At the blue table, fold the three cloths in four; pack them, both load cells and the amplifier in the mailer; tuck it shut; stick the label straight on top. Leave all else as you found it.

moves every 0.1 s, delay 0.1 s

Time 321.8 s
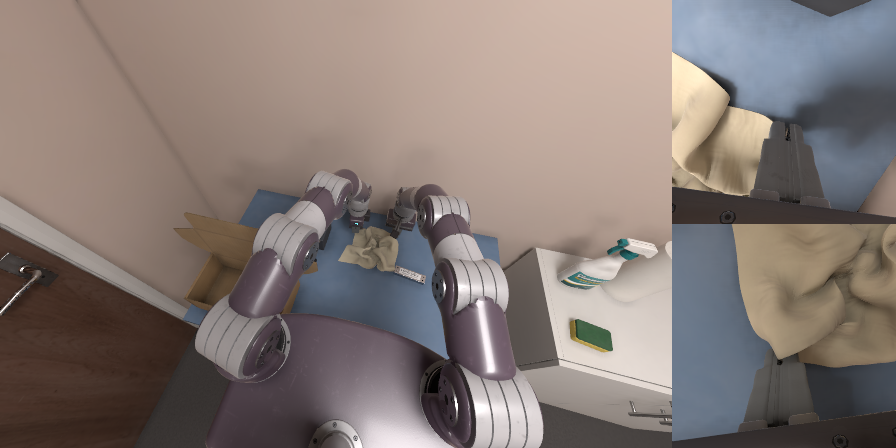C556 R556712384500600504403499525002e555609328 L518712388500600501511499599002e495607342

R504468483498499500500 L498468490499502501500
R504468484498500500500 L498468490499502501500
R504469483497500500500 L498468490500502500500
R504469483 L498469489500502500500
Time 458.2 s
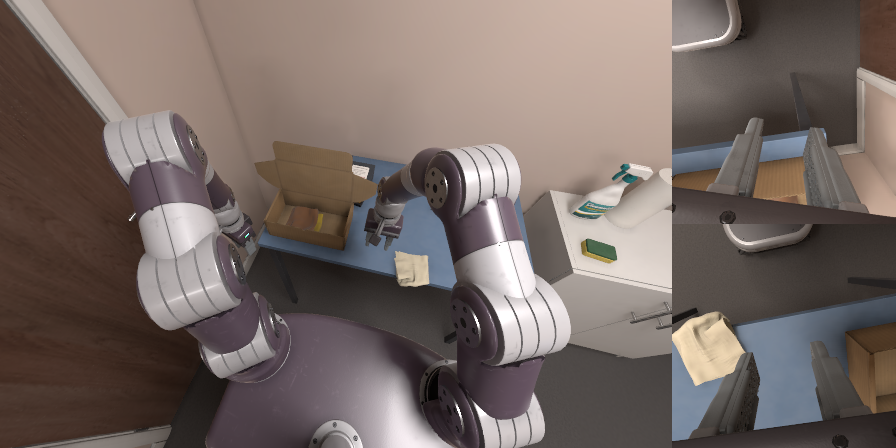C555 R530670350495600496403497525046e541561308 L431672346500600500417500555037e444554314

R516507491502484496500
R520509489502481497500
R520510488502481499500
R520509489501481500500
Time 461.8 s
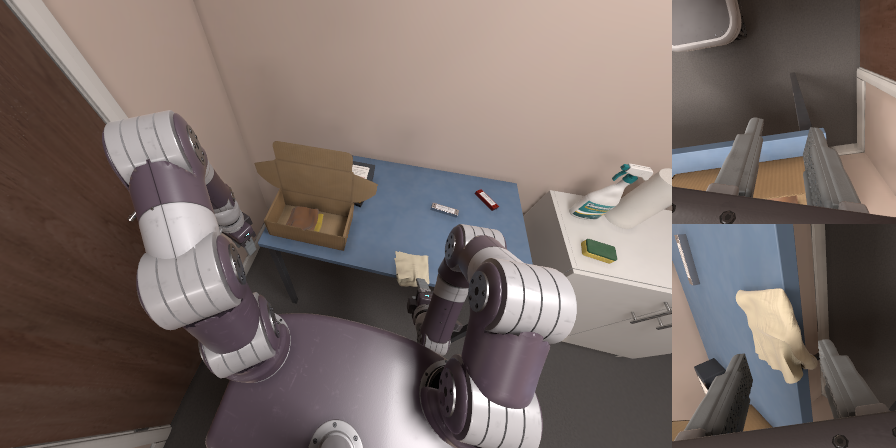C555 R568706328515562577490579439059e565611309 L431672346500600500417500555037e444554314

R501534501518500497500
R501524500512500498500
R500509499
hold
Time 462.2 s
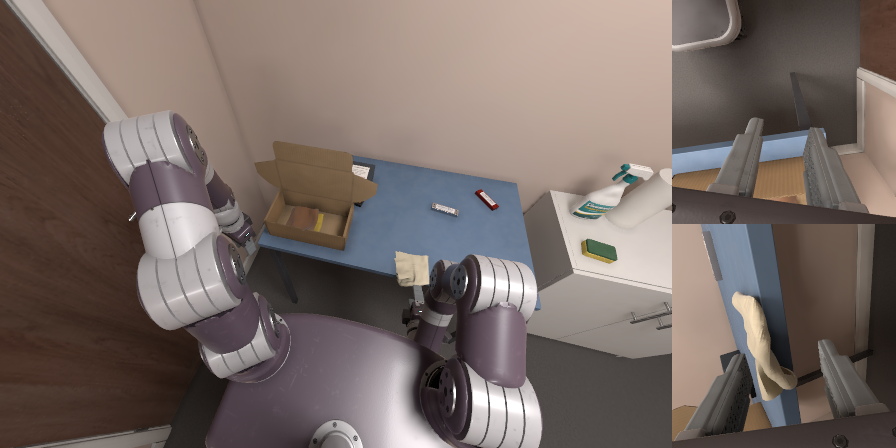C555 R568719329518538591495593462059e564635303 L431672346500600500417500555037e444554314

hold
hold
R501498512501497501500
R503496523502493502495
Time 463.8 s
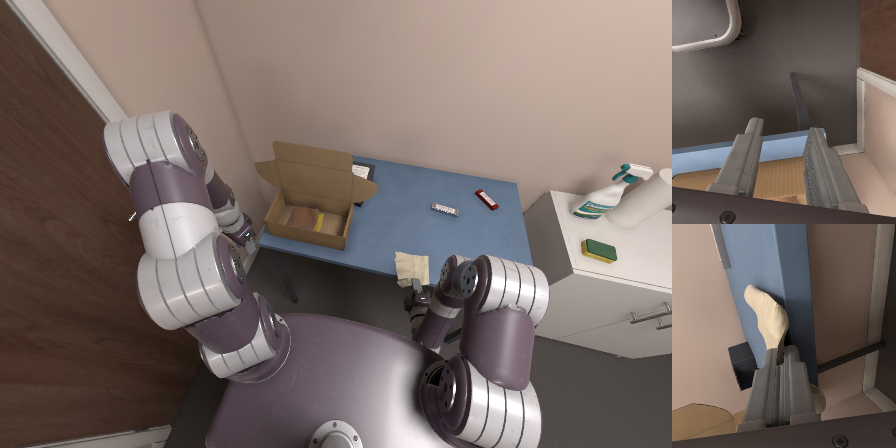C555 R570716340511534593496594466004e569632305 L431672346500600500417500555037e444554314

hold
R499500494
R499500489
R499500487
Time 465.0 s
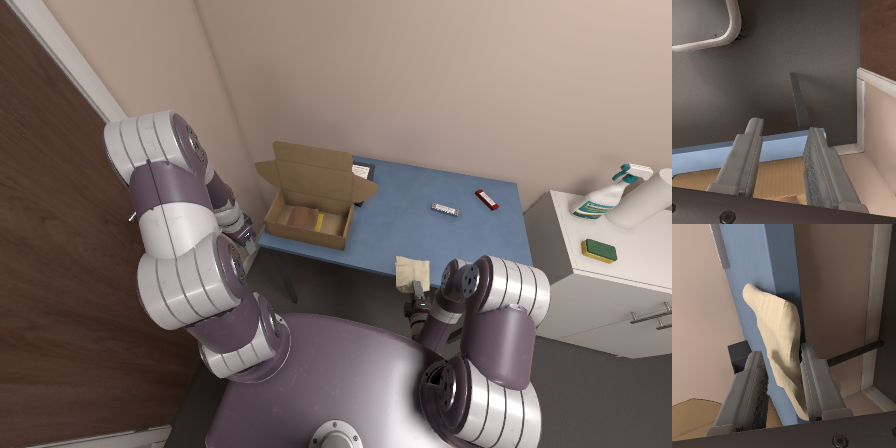C555 R569717335512534593496594466031e570633303 L431672346500600500417500555037e444554314

R501499500
R501500503
R501500506
R501500507
R501499507
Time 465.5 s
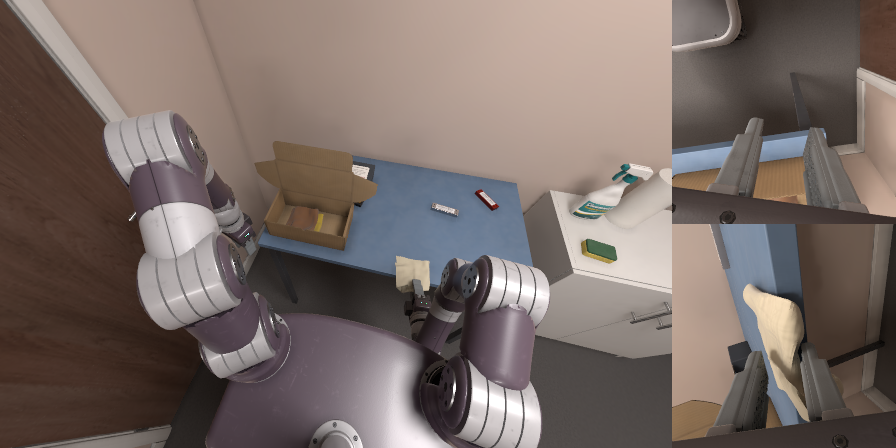C555 R569717337512534593496594466031e570633304 L431672346500600500417500555037e444554314

R501498506
R501498505500500500490
R501498502500500500490
R500498500500500500490
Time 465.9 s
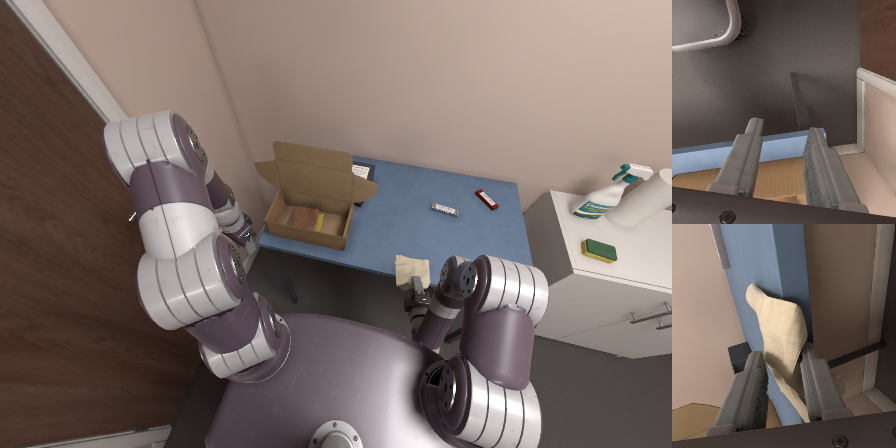C555 R570717340511534593496594466029e569632305 L431672346500600500417500555037e444554314

R500499498500500500490
R500500498500500500491
R500500498501500500494
R500499499501500500495
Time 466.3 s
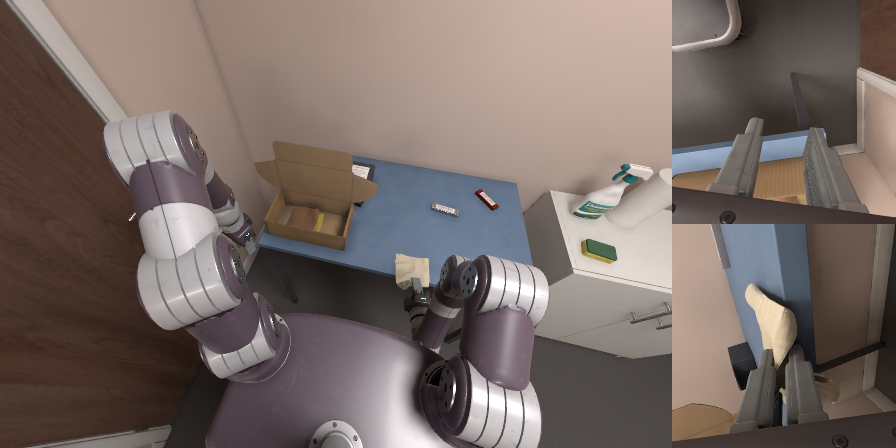C555 R570717340511535593496594466011e569632305 L431672346500600500417500555037e444554314

R500499499500500500500
hold
hold
hold
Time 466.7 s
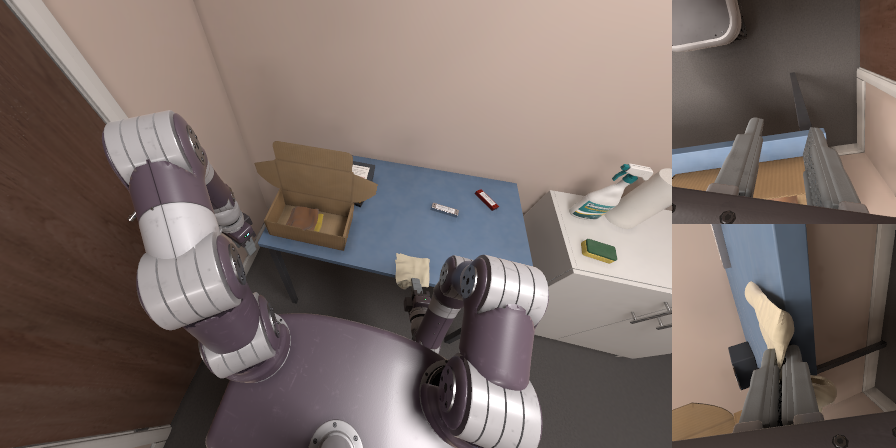C555 R570717340511534593496594466007e569632305 L431672346500600500417500555037e444554314

hold
R502481502498503499500
R502463505495506499500
R501456509490505501500
R502458512486503503500
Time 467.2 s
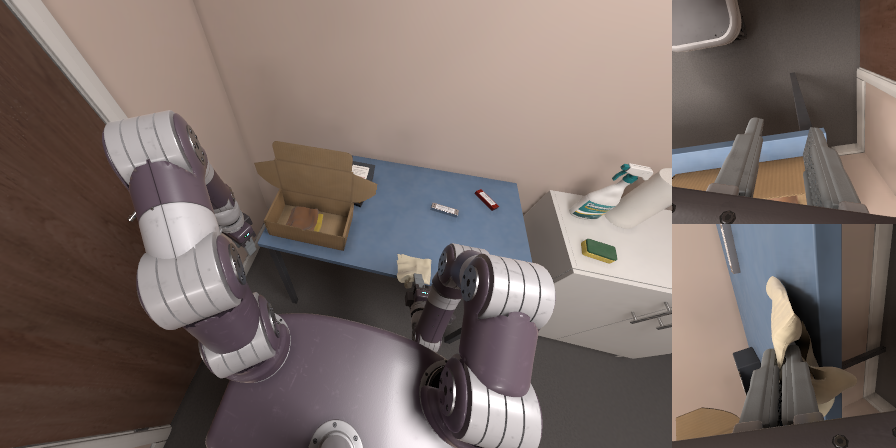C555 R570707341516539591494592461007e566623307 L431672346500600500417500555037e444554314

R503460513484501504500
R503464512483501505500
R502470509482501505500
R501475507481500504500
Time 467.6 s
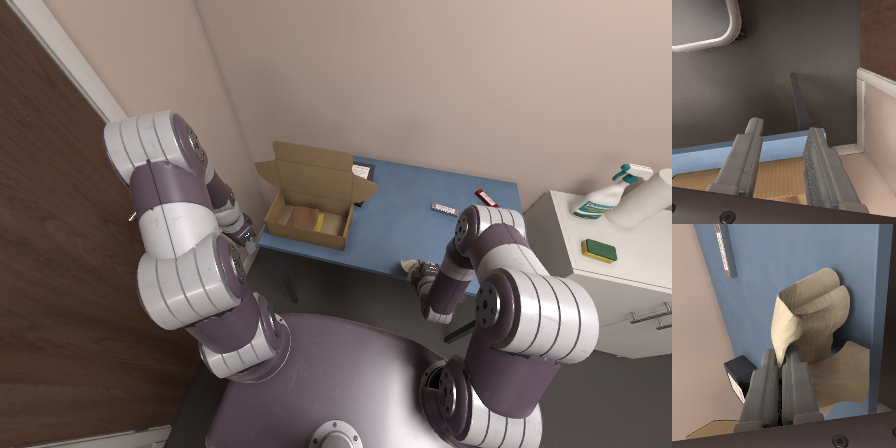C555 R571692346515560579488580442007e564593309 L431672346500600500417500555037e444554314

R500478505481500504500
R500478505481501504500
R500478505481501504500
R500479504481501505500
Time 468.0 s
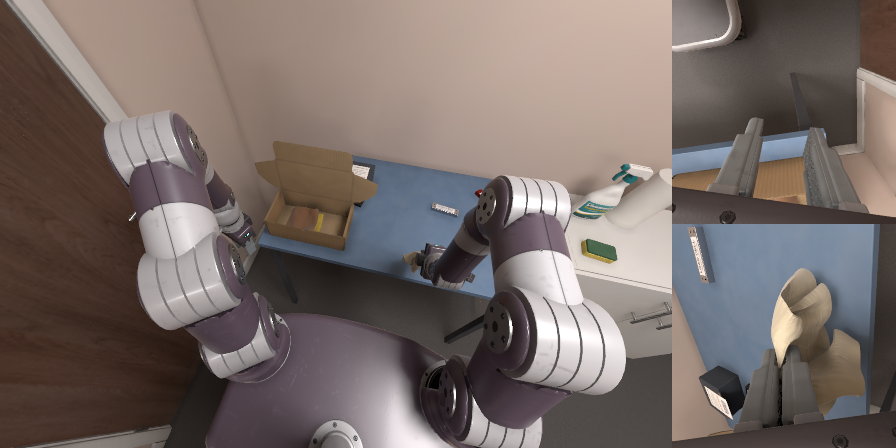C555 R571684349512577563484564425007e563571305 L431672346500600500417500555037e444554314

R500481502482503506500
R499483501483505506500
R498485500483506506500
R497486500483506506500
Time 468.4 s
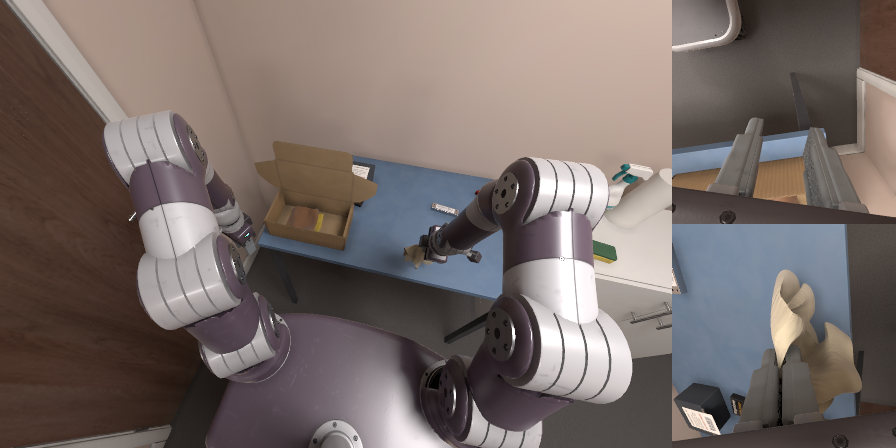C555 R571676350507592538475539411007e562560301 L431672346500600500417500555037e444554314

R498486500483507505500
R498485500483507505500
R496487499486509504500
R493489497490512504500
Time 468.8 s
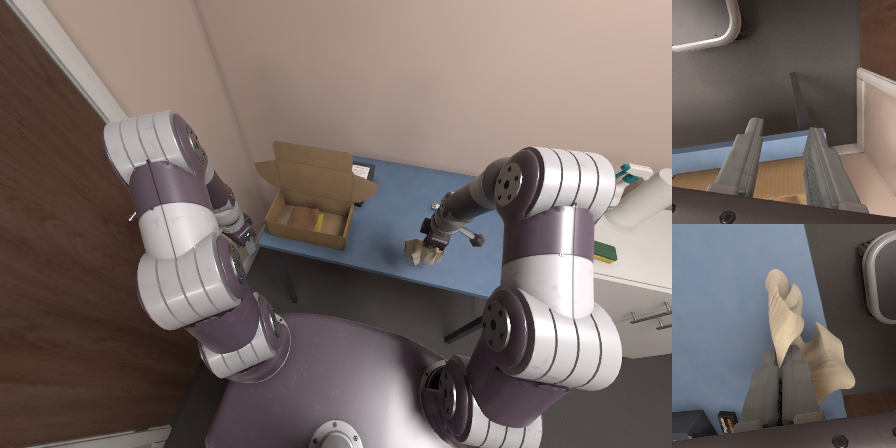C555 R569670351502599515464515408007e561557302 L431672346500600500417500555037e444554314

R491491496494516503500
R489492496496518502500
R488493496497518501500
R488494496497518501500
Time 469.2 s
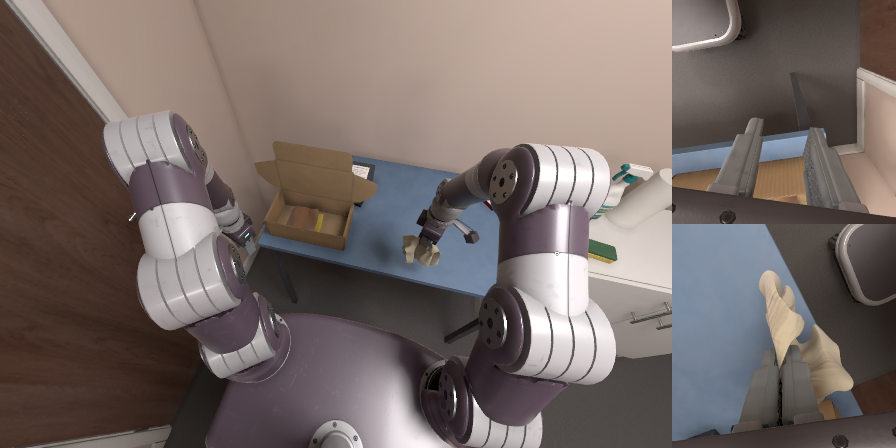C555 R565666349501600505443505418007e560556302 L431672346500600500417500555037e444554314

R488494496498518501500
R488493496498518501500
R488493496497518501500
R488493496497519501500
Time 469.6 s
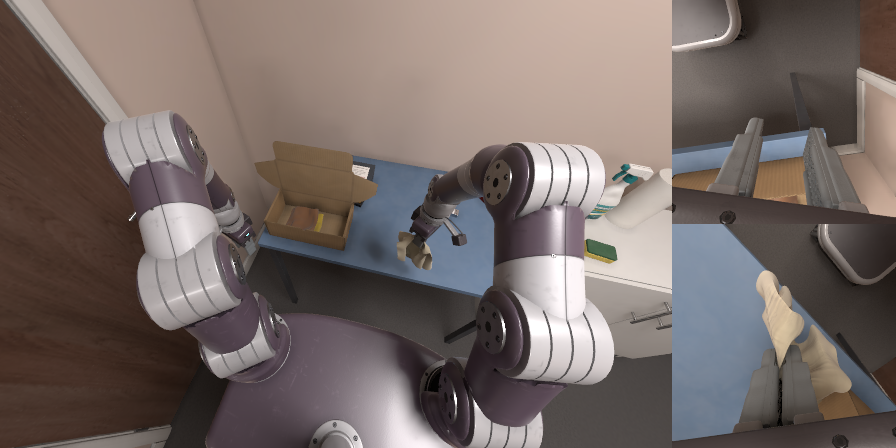C555 R560664348501600502424502435007e557555301 L431672346500600500417500555037e444554314

R489493496497519501500
R488493496498518500500
R487494497498518500500
R485495498499518500500
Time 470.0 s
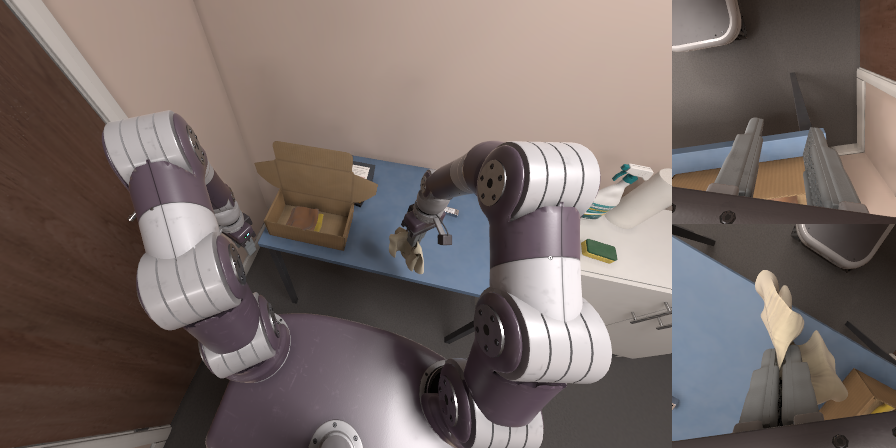C555 R555661347500600498409500458007e554554301 L431672346500600500417500555037e444554314

R482496501500519499500
R480497502501519499500
R480498503501519500500
R480498503501518500500
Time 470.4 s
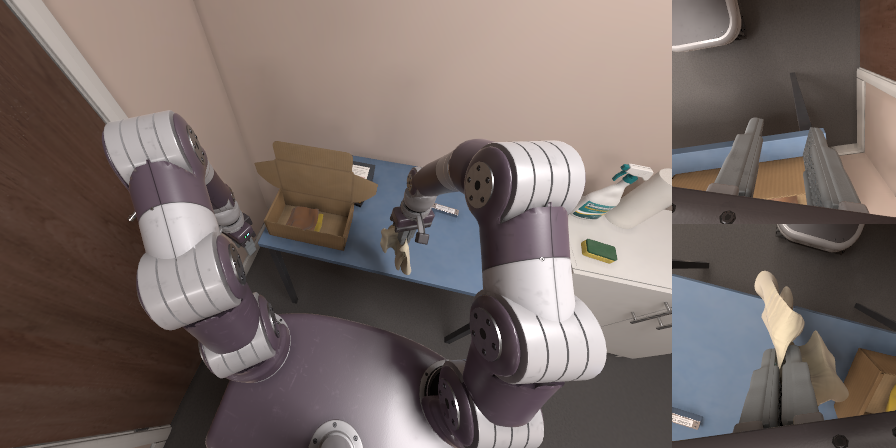C555 R547660348501600498401500484006e550553301 L431672346500600500417500555037e444554314

R480498503501518500500
R480498502501519500500
R480498502501519500500
R481498502502517500500
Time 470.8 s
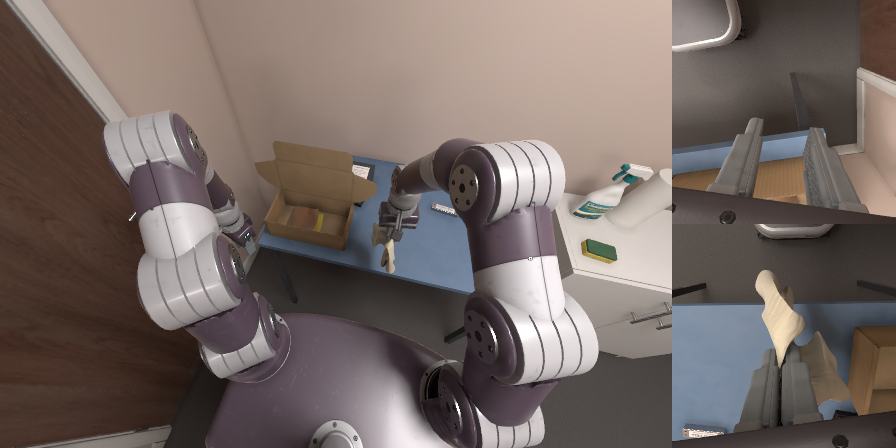C555 R538660349501600499401501511006e546554301 L431672346500600500417500555037e444554314

R488498501501511501500
hold
hold
hold
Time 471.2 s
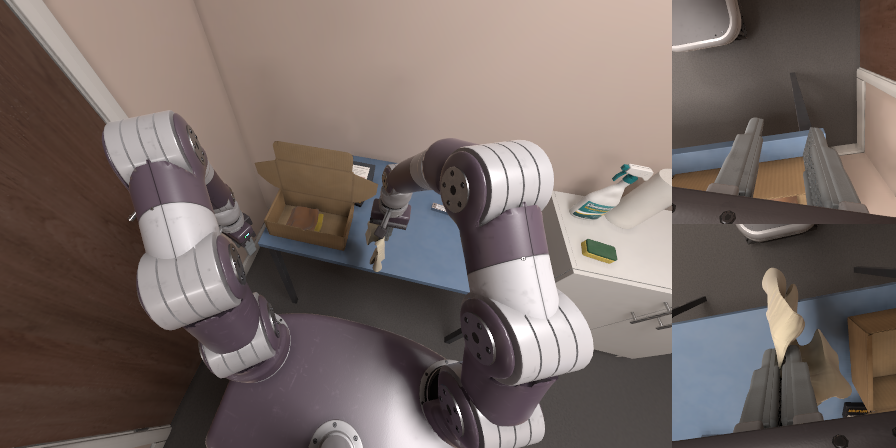C555 R534659350500600500403500524006e544554301 L431672346500600500417500555037e445554314

hold
hold
hold
hold
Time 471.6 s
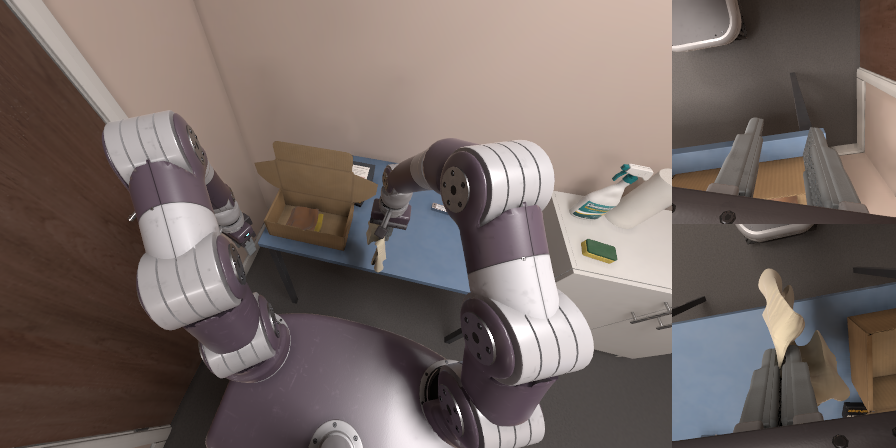C555 R534659350500600500403500524006e543554301 L431672346500600500417500555037e444554314

hold
hold
hold
hold
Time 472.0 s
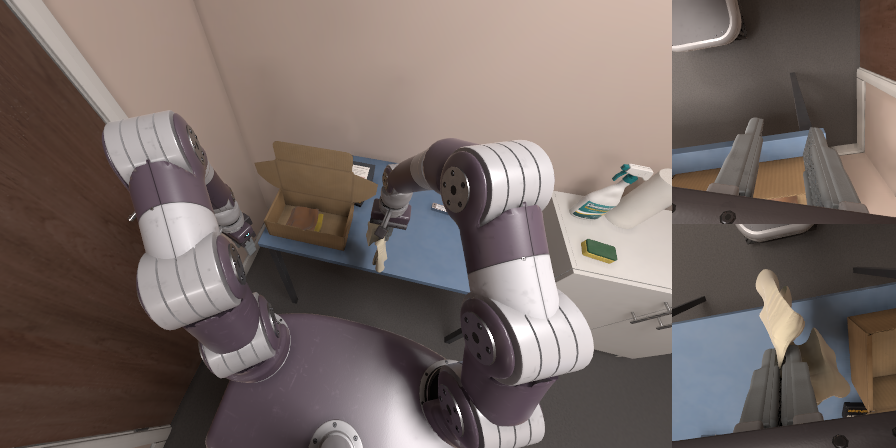C555 R534659350500600500403500524006e543554301 L431672346500600500417500555037e444554314

hold
B501504500
B505513500
B510525500
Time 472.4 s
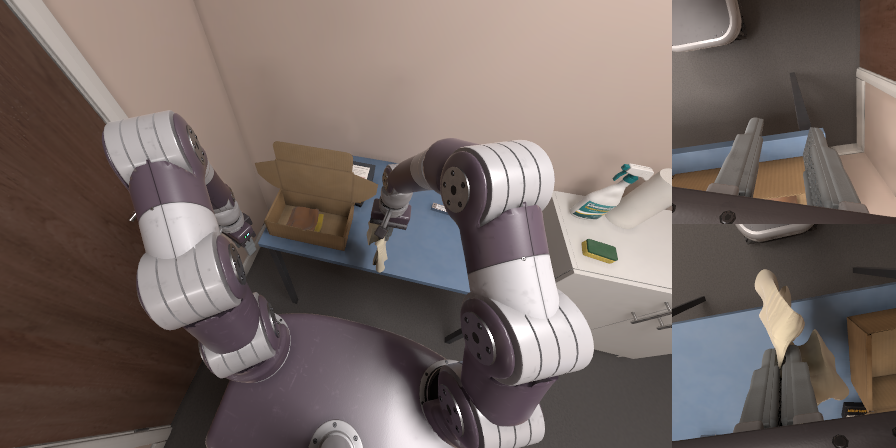C555 R534659350500600500403500524006e543554301 L431672346500600500417500555037e444554314

B516537501
R495500503500500499500 B520547501
B523555501
B524559501
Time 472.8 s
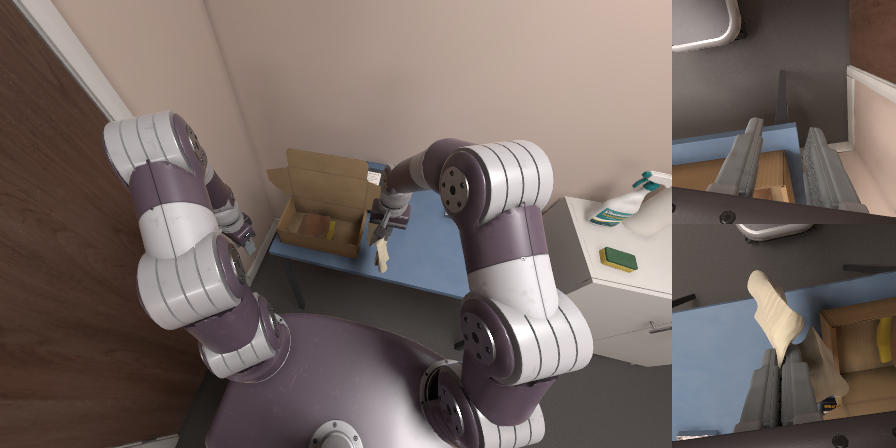C555 R533659351500600500403500524006e545554300 L431672346500600500417500555037e446554313

B525561501
B524559501
B522555501
B519547501
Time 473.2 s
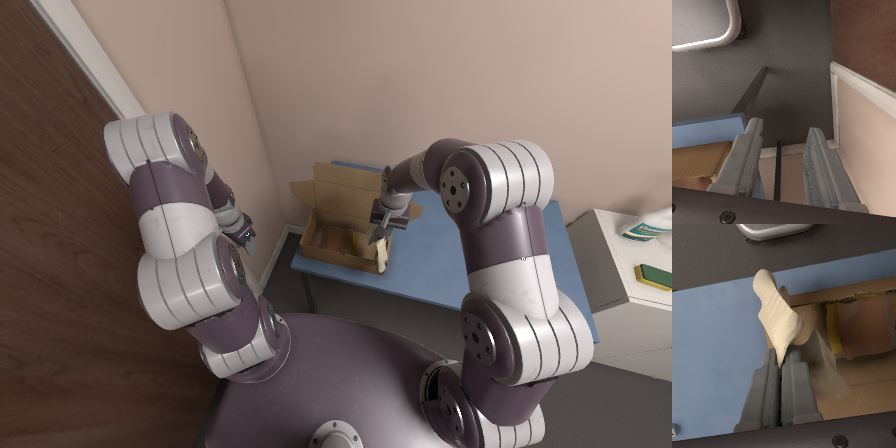C555 R534659350500600500403500524006e546554299 L431673346500600500417500555037e447554312

B515537500
B511526500
B506513500
hold
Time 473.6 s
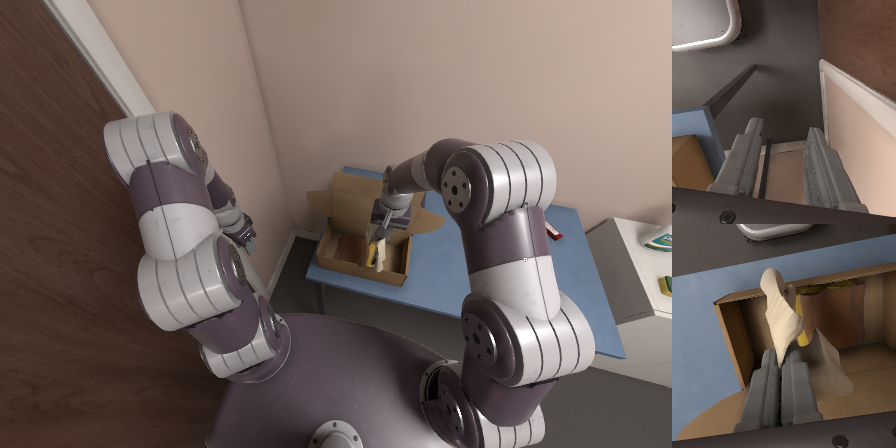C556 R535659349500600500403500524006e546554299 L432673345500600500417500555037e447554312

hold
hold
hold
hold
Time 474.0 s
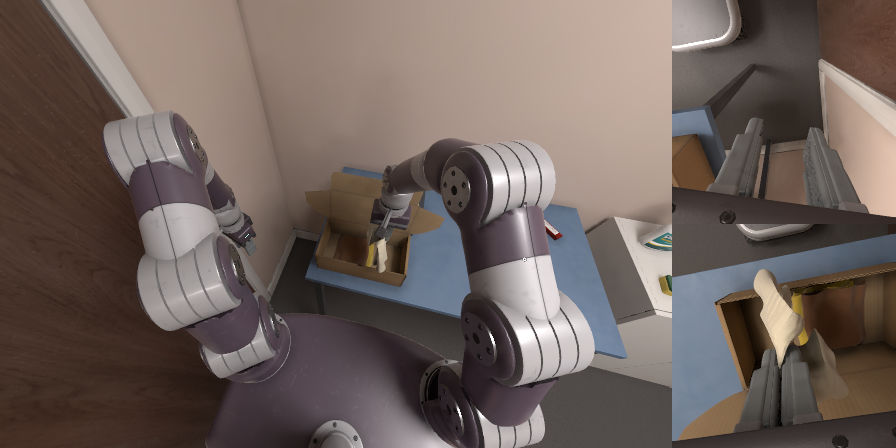C555 R534659350500600500403500524006e543554301 L431672346500600500417500555037e444554315

hold
hold
hold
R502499498
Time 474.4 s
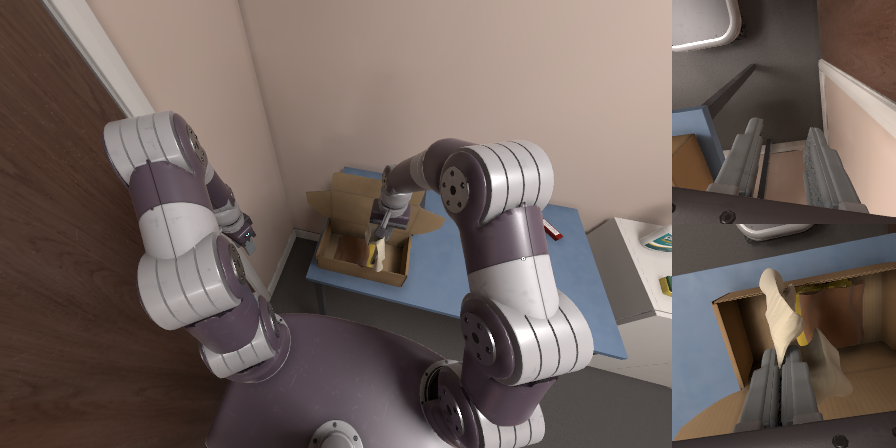C555 R534659350500600500403500524006e544554301 L431673346500600500417500555037e445554314

hold
hold
R500499499
hold
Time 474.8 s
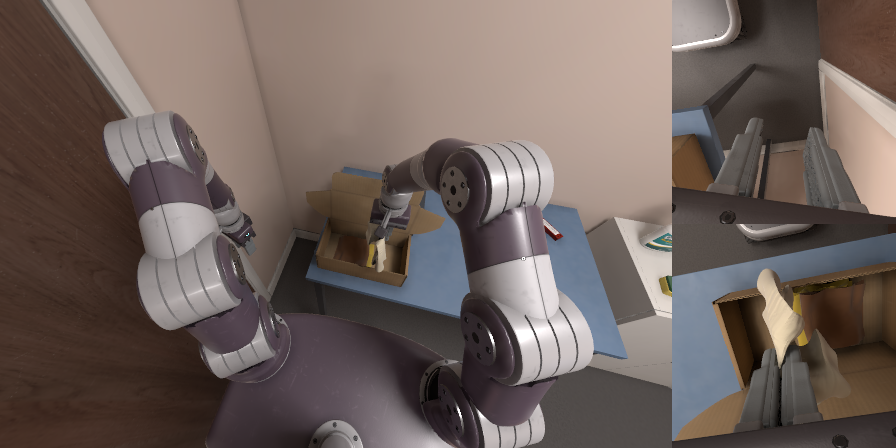C555 R534659350500600500403500524006e543554301 L431672346500600500417500555037e444554314

hold
hold
hold
hold
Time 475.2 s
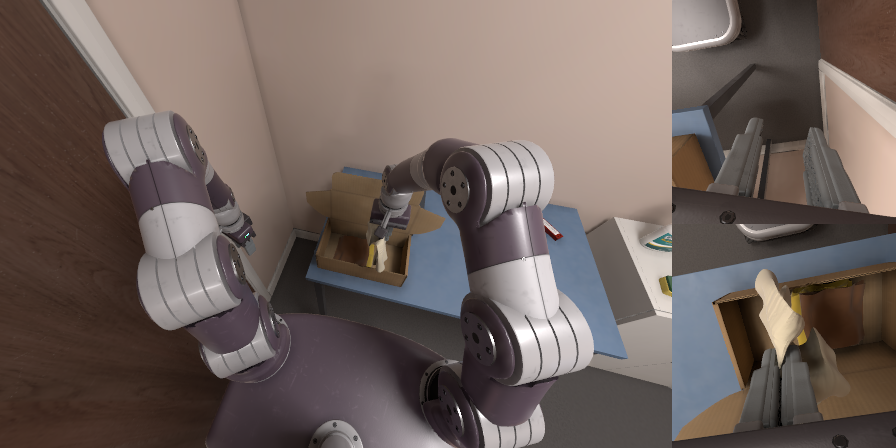C555 R534659350500600500403500524006e543554301 L431672346500600500417500555037e444554314

hold
R486500505502500503500
R472500511505500506500
R465499514506500508500
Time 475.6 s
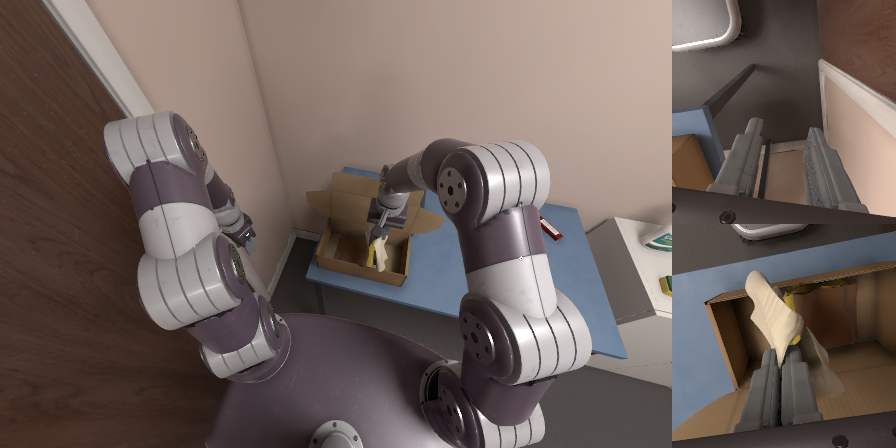C555 R530659352498600502403497524006e543554301 L431672346500600500417500555037e444554314

R465499515506500508500
R465501515506499509500
R465503515506499509500
R467507515505500510500
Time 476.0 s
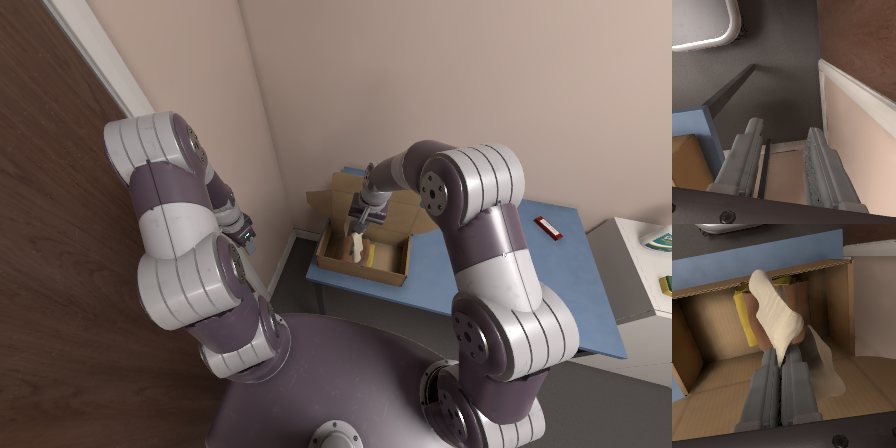C555 R515660358486599510404484523006e538557303 L431672346500600500417500555037e445554314

R468511515504500511500
R470515513504499511500
R472518511503499511500
R477524508502499511500
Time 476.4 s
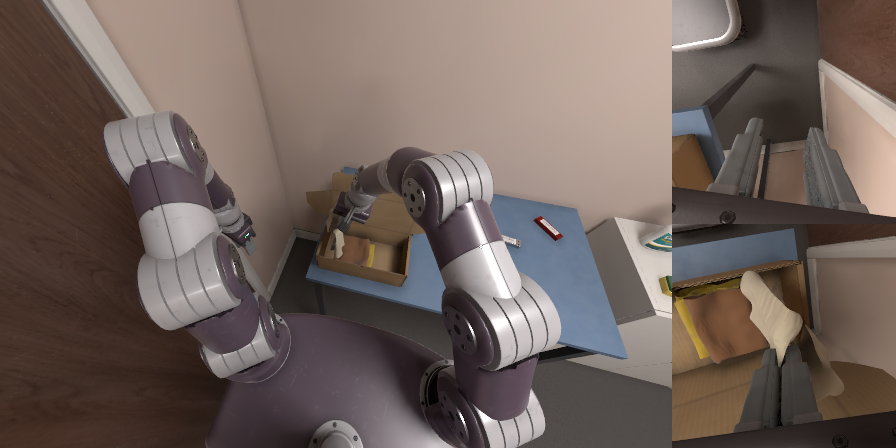C555 R502665364473595514407470521006e535563307 L431672346500600500417500555037e445554314

R483529505501499510500
R490533502500500509500
R495533500499500507500
R502527498499500506500
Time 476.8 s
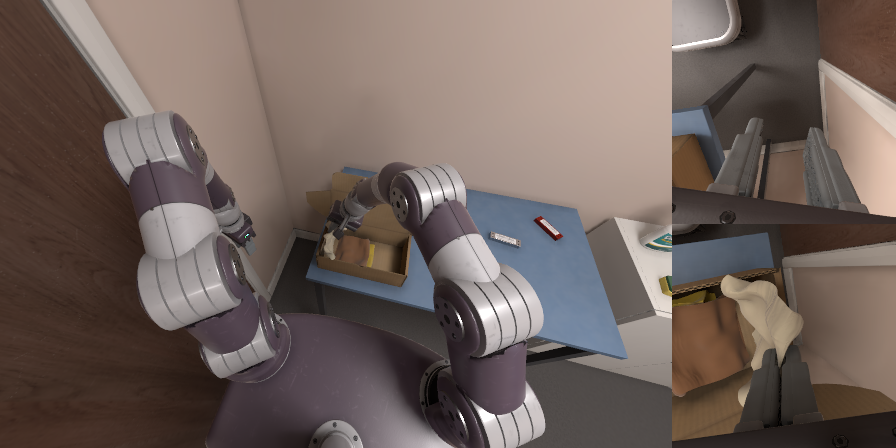C555 R495678367461591514411458521006e533573313 L431672346500600500417500555037e445554314

R507520497500500505500
R511516496500500504500
R512514496500500503500
R513513496500500503500
